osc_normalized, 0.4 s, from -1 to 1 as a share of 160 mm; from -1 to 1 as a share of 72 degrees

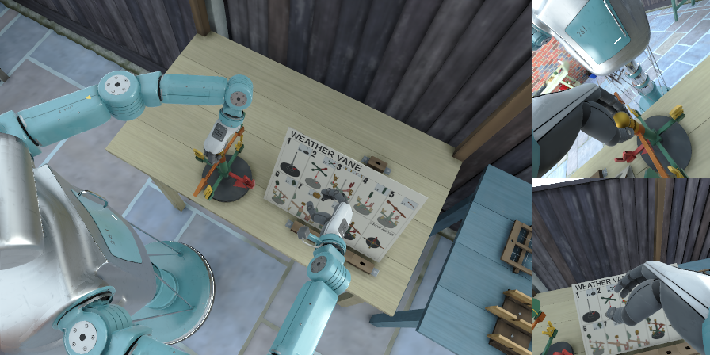R 571 -273 332, 7 76 -64, 100 -8 0, 30, tips 15 24 124, 24 69 125, 7 69 125. L 472 32 229, 3 5 -100, 94 33 4, 17, tips 15 -29 124, 24 -62 125, 7 -61 124. Base. Camera 300 -429 1266, 21 28 -94, 79 -61 -1

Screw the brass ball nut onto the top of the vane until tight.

[0.000, 0.000, 0.000, 0.000, 0.000, 0.000, 0.37, 0.000, 0.000, 0.000, 0.000, 0.000, 0.000, 0.000, 0.000, 0.000, -0.004, -0.001, 0.040, -0.002, 0.004, -0.094, 0.95, 0.000, 0.000, 0.000, 0.000, 0.000, 0.000, 0.000, 0.000, 0.000, 0.000, 0.000, 0.000]
